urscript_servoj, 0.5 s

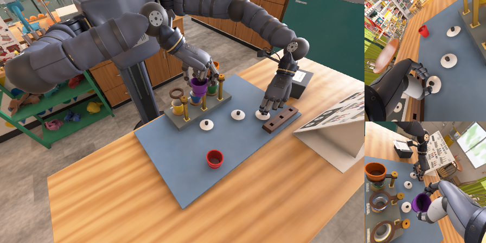R joints 99 27 -85 104 78 -67 38, 520 21 239, 1 0 -100, 72 69 1, 52, tips 15 14 124, 24 81 125, 6 81 125, -10 43 56, -22 42 51. L joints 84 36 -95 50 126 -63 -67, 669 243 66, -1 0 -100, -34 94 0, 28, tips 15 -25 124, 24 -68 125, 6 -68 125, -10 -40 66, -21 -39 59. Torso joints 699. Base. Camera 860 -269 589, -54 32 -78, 61 78 -10
servoj([1.7352, 0.4720, -1.4779, 1.8155, 1.3623, -1.1654, 0.6546]) # right
rq_move(118) # right
set_thumb([0.015, 0.014, 0.124]) # right
set_index([0.024, 0.081, 0.125]) # right
set_middle([0.006, 0.081, 0.125]) # right
set_ring([-0.010, 0.043, 0.056]) # right
set_little([-0.022, 0.042, 0.051]) # right
servoj([1.4697, 0.6299, -1.6497, 0.8792, 2.1925, -1.0961, -1.1642]) # left
rq_move(180) # left
set_thumb([0.015, -0.025, 0.124]) # left
set_index([0.024, -0.068, 0.125]) # left
set_middle([0.006, -0.068, 0.125]) # left
set_ring([-0.010, -0.040, 0.066]) # left
set_little([-0.021, -0.039, 0.059]) # left
set_torso([0.699])
set_base([0.000, 0.000, 0.0000])

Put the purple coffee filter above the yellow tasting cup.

servoj([1.6861, 0.6485, -1.4377, 2.1480, 1.3928, -1.1516, 0.6302]) # right
rq_move(157) # right
set_thumb([0.015, 0.025, 0.123]) # right
set_index([0.023, 0.076, 0.125]) # right
set_middle([0.006, 0.074, 0.124]) # right
set_little([-0.021, 0.041, 0.051]) # right
servoj([1.4695, 0.6294, -1.6493, 0.8766, 2.1929, -1.0972, -1.1657]) # left
rq_move(181) # left
set_base([0.000, 0.000, 0.0003])
